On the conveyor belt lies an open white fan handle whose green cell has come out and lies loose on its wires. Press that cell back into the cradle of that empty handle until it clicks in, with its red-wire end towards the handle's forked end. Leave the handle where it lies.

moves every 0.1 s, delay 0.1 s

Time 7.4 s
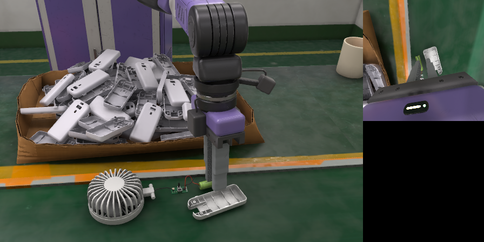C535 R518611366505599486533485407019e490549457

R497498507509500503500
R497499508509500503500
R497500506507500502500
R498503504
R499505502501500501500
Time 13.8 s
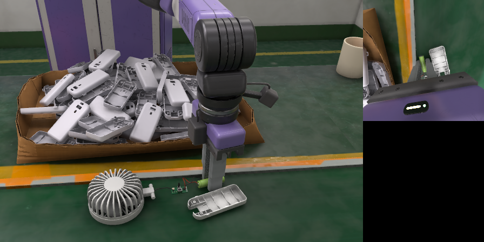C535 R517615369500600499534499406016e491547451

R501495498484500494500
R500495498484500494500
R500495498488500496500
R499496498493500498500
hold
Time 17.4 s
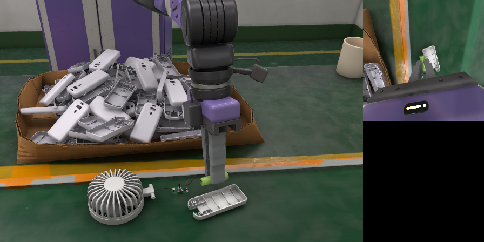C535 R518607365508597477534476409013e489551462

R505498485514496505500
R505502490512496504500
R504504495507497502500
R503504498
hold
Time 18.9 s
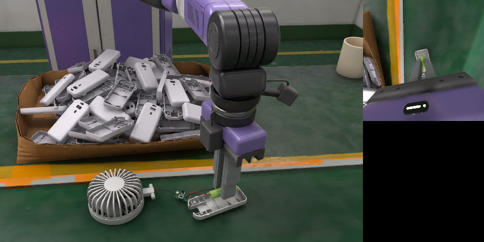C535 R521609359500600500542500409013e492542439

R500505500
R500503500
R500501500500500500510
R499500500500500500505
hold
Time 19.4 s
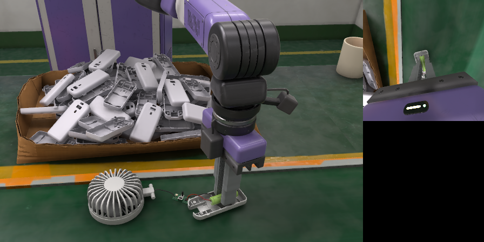C535 R521612358500600500542500409013e492543438

hold
hold
hold
hold
R500497501
R500497501500500500490
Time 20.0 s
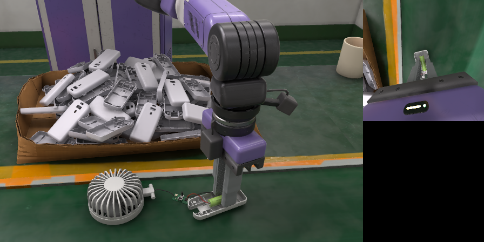C535 R521612358500600500542500409018e492543438

hold
hold
R499502500
R499504500
R499507500
R499509501
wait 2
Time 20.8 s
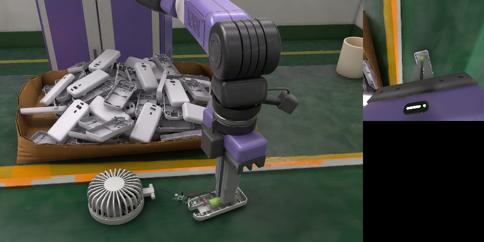C535 R522611358500600500542500409006e492543438

R499507501496500498500
R499506501491500496500
R499506501488500495500
R499506501487500494500
R498506502486500493500
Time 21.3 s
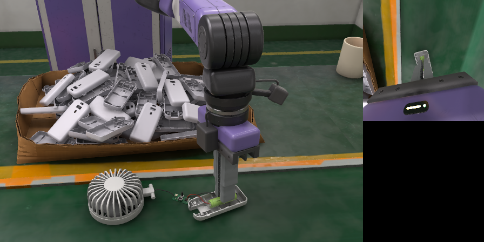C535 R522611358508598483541481411005e490549451

R498507502486500493500
R498508501487500495500
R498509501490500496500
R498510501494500498500
R498511501
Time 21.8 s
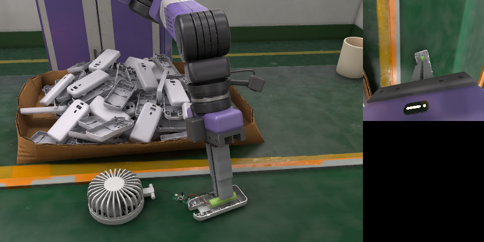C535 R521611359518591463538459417005e485558465

R499511500501500500500
hold
hold
R498503500505500502500
R498497500508500504500
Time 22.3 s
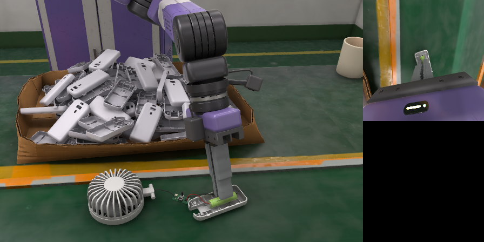C535 R521611359518591462538458418006e484559466

R498495499512500506500
R499494499515500507508
R500496499517500507500
R500499499516500507500
R499500499514500506500
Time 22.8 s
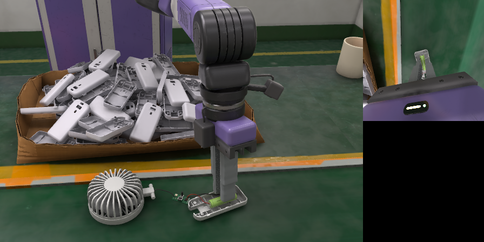C535 R521610358506599487542486410013e491548451

R499501500511500505500
R499503500506500502500
R500504501
R500504501
R500503500
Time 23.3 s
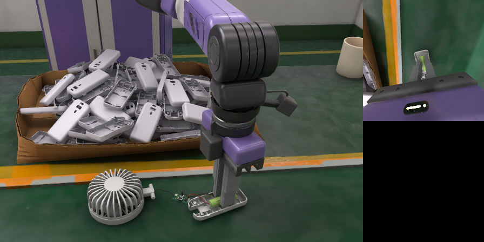C535 R521612358500600500542500409014e492543438

R499502500500500500493
R499501501500500500486
hold
hold
R499499501
R498493502
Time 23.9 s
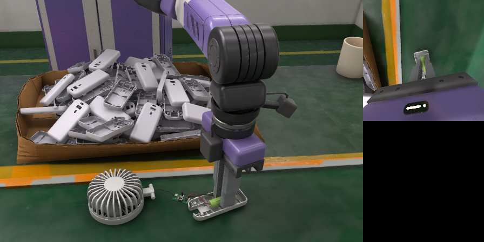C535 R521613358500600500542500409013e492544438

R498485504499500500500
R496482508495502498500
R493485513490504496500
R492492516487504495500
R492498516486505495500
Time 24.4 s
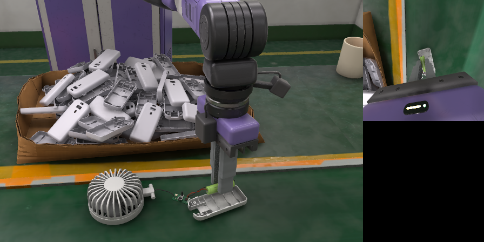C535 R520607362504600492539491408013e492544448

R493505513485506496500
R495509510486505496500
R496511507491503496500
R497511504495502498500
R498508502
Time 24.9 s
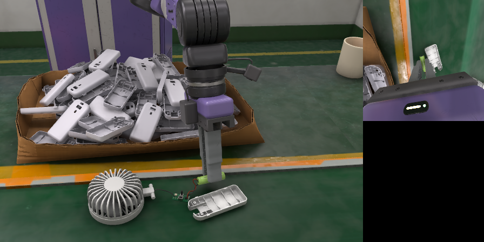C535 R517610368511594468529466411013e485556471

R499505500
R500502500
hold
hold
R499499501497500499500
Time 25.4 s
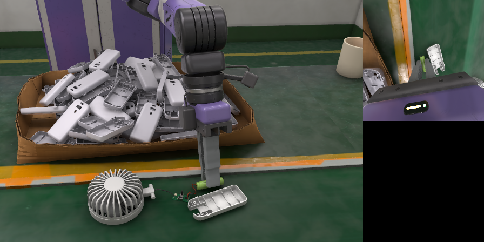C535 R516613368510593466529464411013e483558472

R499498501495500498510
R499498501496500498504
R499499500500500500500
R499500501507500502500
R499499501513500504500
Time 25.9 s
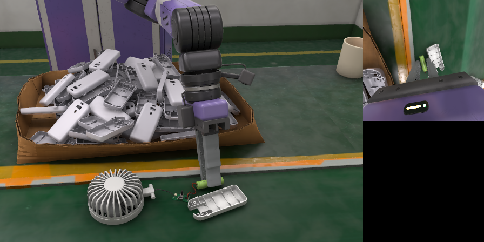C535 R516613368512592462528460413016e482560475

R499499500516500505500
R499499500518500505500
R499498500517500505500
R499498500515500505500
R500498501510500503500
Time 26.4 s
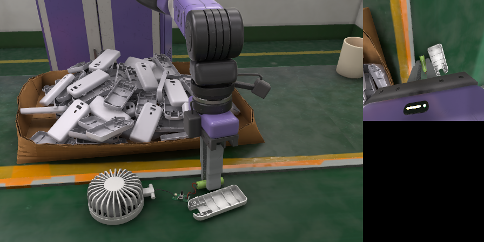C535 R516613368503599490530490405017e490549457

R499498501505500501500
hold
R499499500
hold
hold
R500500500
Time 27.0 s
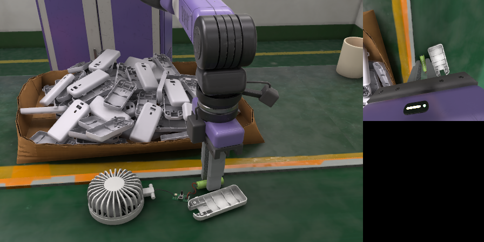C535 R516613369500600500530500405017e492545450

hold
hold
R499499500500500500483
hold
hold
hold
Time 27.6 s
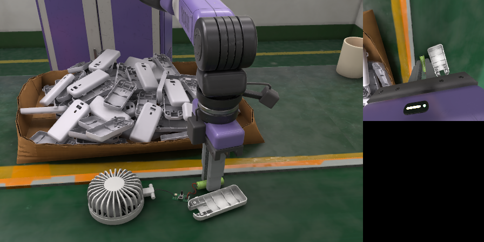C535 R516614368500600500530500405013e492546450

R500498500
R500495500
R499490500
R500484497500498500500
R501480493500497500500
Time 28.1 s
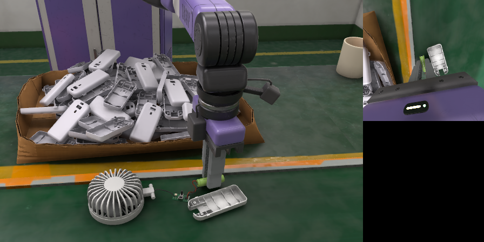C535 R516611368500600500531500405013e492545450

R504483486500495500500
R507490481500493500500
R509498482500494499500
R509503486500495499500
R506504492
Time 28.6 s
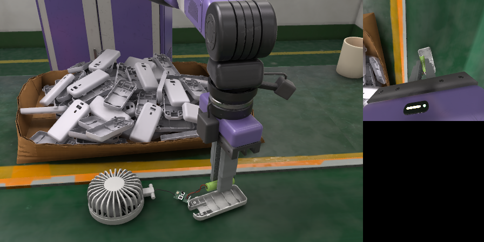C535 R520606360500600501540501409013e493540441

R503503497499499500500
R501502500
R500500501
hold
hold
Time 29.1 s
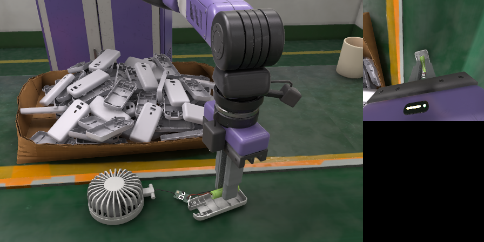C535 R522608358500600500542500409013e492541438

hold
R499501500500499499500
R499504500
R499506501500499500500
R499505501
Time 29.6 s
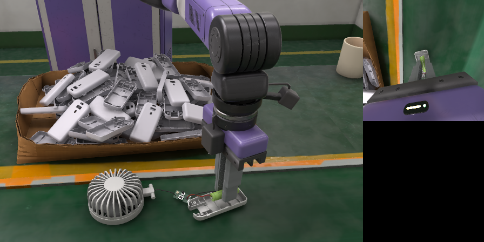C535 R522610358500600500543500410013e492541438

R499503500
R499502500500500500510
R499500500500500500505
hold
hold
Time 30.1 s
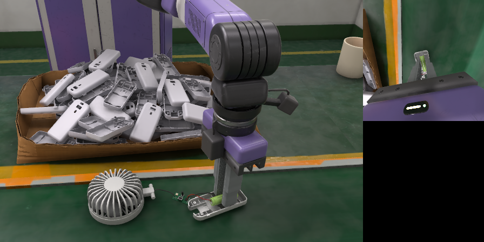C535 R522612358500600500544500410018e492542438

hold
hold
R499498501500500500490
hold
R499500501
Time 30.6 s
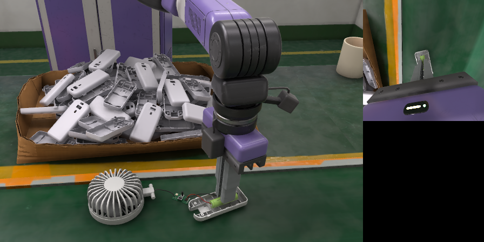C535 R522611358500600500544500410005e492542438

R499502501
R499504501
R499507501
R499509501
hold
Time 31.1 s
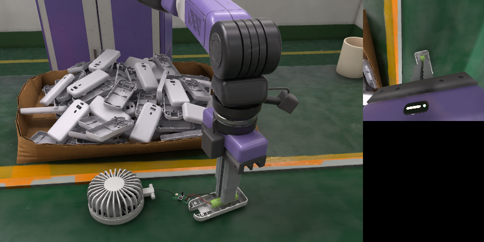C535 R522611358500600500544500410005e492542438

hold
R499512502
R498514502
R498516502
R498518502
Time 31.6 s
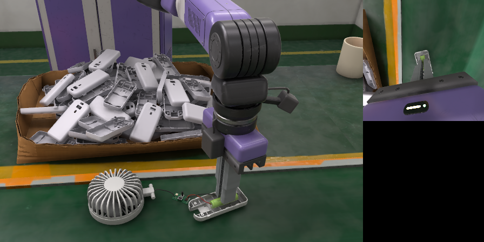C535 R522611358500600499543499410005e492542438

R498519502
hold
hold
R498521502
R498522502
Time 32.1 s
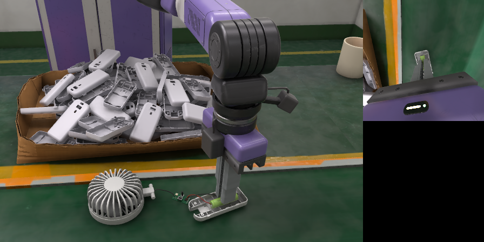C535 R522611358500600499543499410005e492543438

hold
hold
hold
R499515502
R499508501
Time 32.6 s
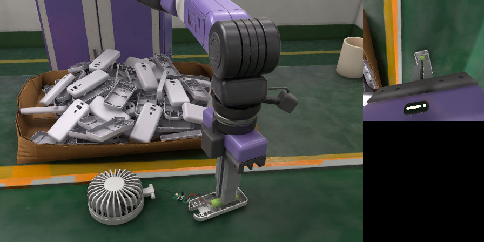C535 R522611358500600499543499410005e492543438

R499503501
R499500501501500500508
hold
hold
hold
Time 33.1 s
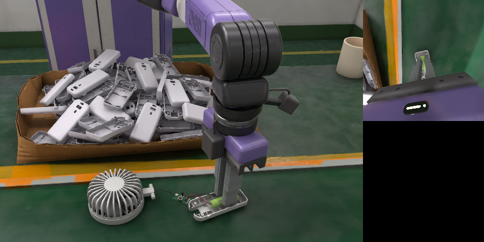C535 R522612358500600500543500410013e492542438

hold
hold
hold
R499500500
R499500499
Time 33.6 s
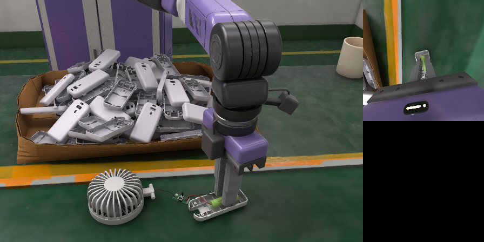C535 R522612358500600500543500410013e492542438

R499500499
R500500500
hold
R499500500
R499500500500500500495
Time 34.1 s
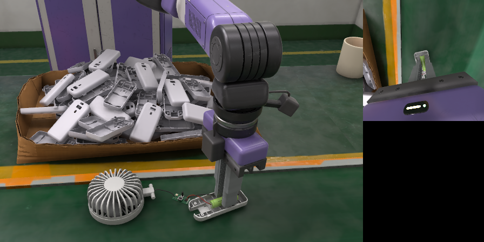C535 R522612358500600500543500410013e492542438

hold
hold
hold
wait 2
R499499500
hold
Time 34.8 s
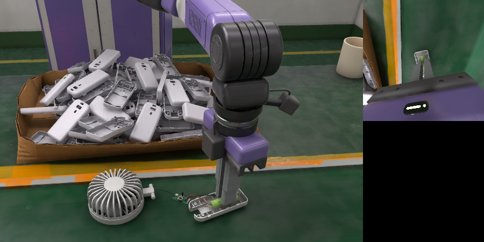C535 R522611358500600500543500410007e492542437

hold
hold
R499498500
hold
hold
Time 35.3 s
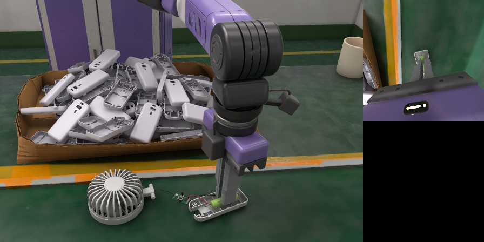C535 R522611358500600501543501410007e492542437

hold
R500499501500500500506
R499501501
R499503501
hold
R499500501
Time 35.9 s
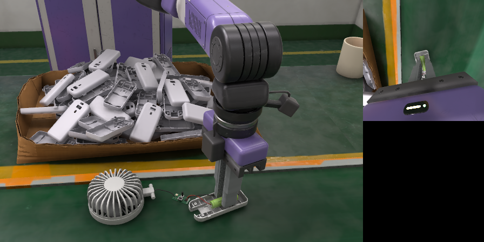C535 R522612358500600500543501410013e492542437

R499501501
hold
R499502501
R499503501
hold
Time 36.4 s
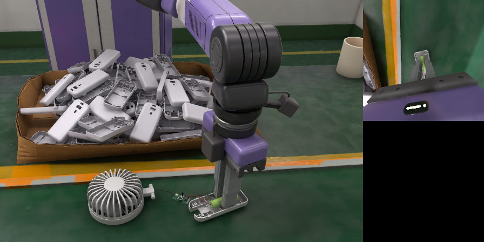C535 R522612358500600500543500410014e492542437

hold
hold
R499501501500500500493
R499501501500500500493
R499501501500500500493
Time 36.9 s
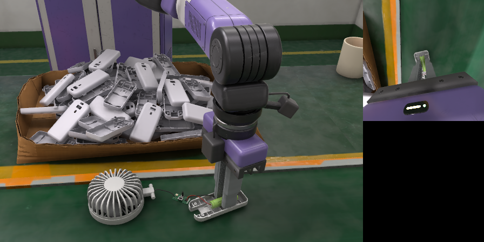C535 R522613358500600500543500410013e492543437

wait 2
R499498500
R499495500
R499493500496500498500
R500494500492500496500
R500496501488500494500
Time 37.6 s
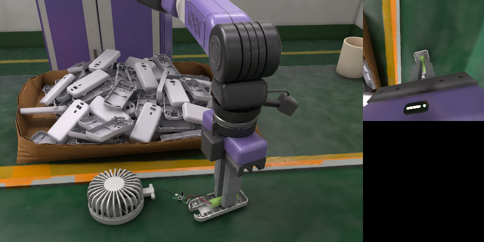C535 R522612358501600498543498410013e492543439

R500498501486500493500
R499499500486500494500
R499499500487500495500
R499498500490500496500
R499498500494500497500
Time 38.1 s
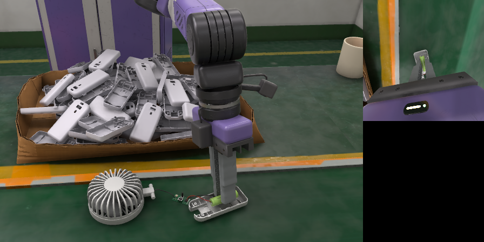C535 R522611358512596474542472414013e489551457

hold
hold
hold
hold
hold
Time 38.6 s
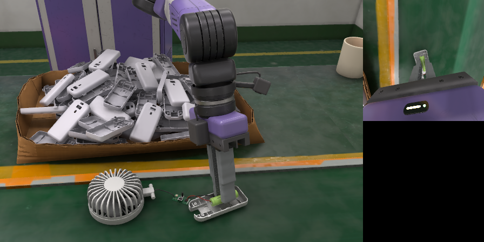C535 R522611358515594469541466415013e488553460

R500499500497500499500
R501499500494499498500
R500499500495499498500
R499499500498500499510
R499499500500500499505
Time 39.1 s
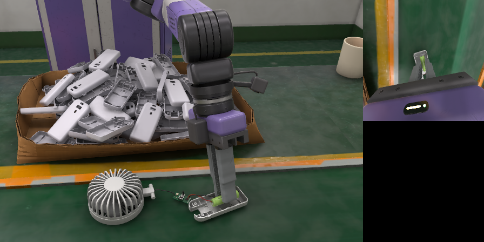C535 R522611357517592464541460418013e486556463

hold
hold
hold
hold
hold
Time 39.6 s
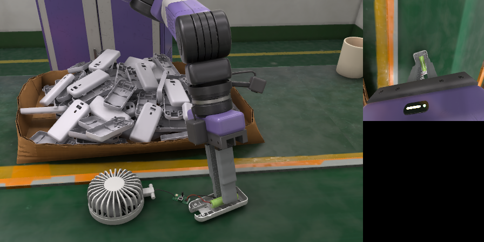C535 R522611357518592464540460418017e486556464

R499497502502500501500
R499496502505500503500
R499495501510500505500
R499495501515500507500
R499496500516500507500
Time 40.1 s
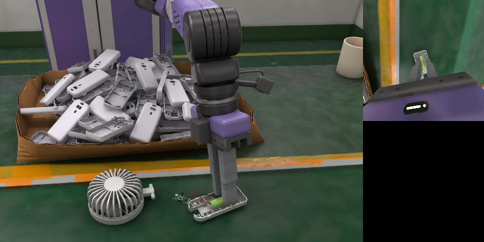C535 R522610358512596475542472414018e489552459

R499498500516500507500
R499498500513500506500
R499498500510500505500
R499499501506500503500
hold
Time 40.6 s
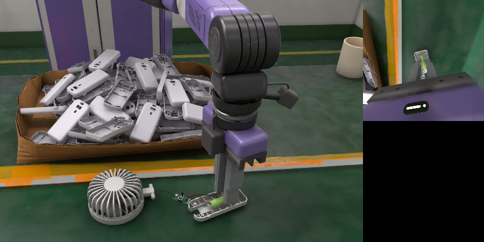C535 R522610358500600499544499410018e492542440

hold
hold
R500499500500500500490
hold
R499498500
hold
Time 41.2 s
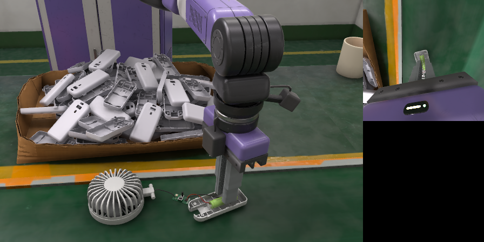C535 R522610358499600500544500410005e492541438

hold
hold
R499500501
R499502501
R498504501
R498506501
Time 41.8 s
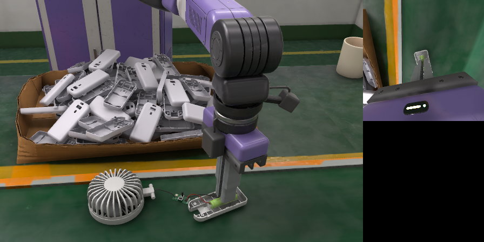C535 R522611358500600500544500410005e492542438

R499507500
R499510501
R499512501
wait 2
R499507501
R499502501
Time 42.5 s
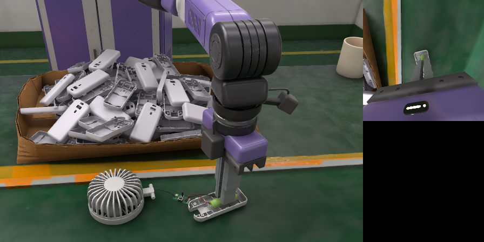C535 R521611358500600500544500410006e492542438

R499497501
R499491501500500499516
R499484500
R499478500498500498540
R499470501495500493540
